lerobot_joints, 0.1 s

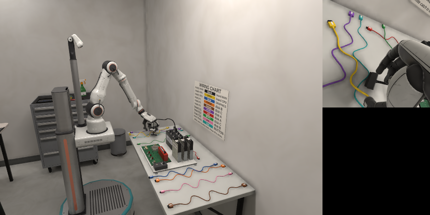R joints -19 20 133 99 -31 -41, 544 78 56, 0 0 -100, 87 -49 0, 40, tips 21 24 169, 21 109 171, 9 61 106, -14 57 94, -30 55 85. Torso joints 535. Base. Camera 38 -1599 814, 33 90 -29, 94 -34 -1
{"j1.pos": -19.2, "j2.pos": 19.7, "j3.pos": 133.2, "j4.pos": 98.6, "j5.pos": -31.0, "j6.pos": -40.9, "grip.pos": 30, "thumb_x.pos": 21.4, "thumb_y.pos": 23.7, "thumb_z.pos": 169.1, "index_x.pos": 21.2, "index_y.pos": 109.3, "index_z.pos": 170.8, "middle_x.pos": 8.6, "middle_y.pos": 61.4, "middle_z.pos": 105.7, "ring_x.pos": -13.8, "ring_y.pos": 57.2, "ring_z.pos": 93.9, "little_x.pos": -29.9, "little_y.pos": 55.4, "little_z.pos": 84.6, "t1.pos": 535.0, "forward.pos": 0.0, "left.pos": 0.0, "turn_left.pos": 0.0}

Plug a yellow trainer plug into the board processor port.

{"j1.pos": -18.6, "j2.pos": 21.4, "j3.pos": 130.7, "j4.pos": 103.6, "j5.pos": -32.2, "j6.pos": -46.4, "grip.pos": 27, "thumb_x.pos": 21.4, "thumb_y.pos": 27.7, "thumb_z.pos": 168.7, "index_x.pos": 21.2, "index_y.pos": 105.3, "index_z.pos": 170.3, "middle_x.pos": 8.6, "middle_y.pos": 61.4, "middle_z.pos": 104.8, "ring_x.pos": -13.9, "ring_y.pos": 57.2, "ring_z.pos": 93.0, "little_x.pos": -29.8, "little_y.pos": 55.4, "little_z.pos": 83.6, "t1.pos": 535.0, "forward.pos": -0.1, "left.pos": 0.0, "turn_left.pos": 0.0}
